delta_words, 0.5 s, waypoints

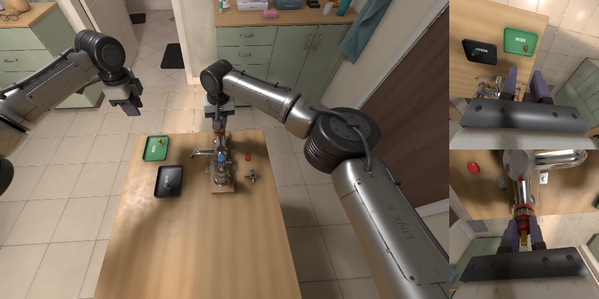R -19 460 427, 0 100 0, -99 0 -16, 21. L -280 380 409, 0 100 0, -7 0 100, 26. Base. Camera 588, 0 83 56, 100 0 0

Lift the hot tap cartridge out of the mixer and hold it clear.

R up 10 tipaway 0 close 21 L right 0 B500500500
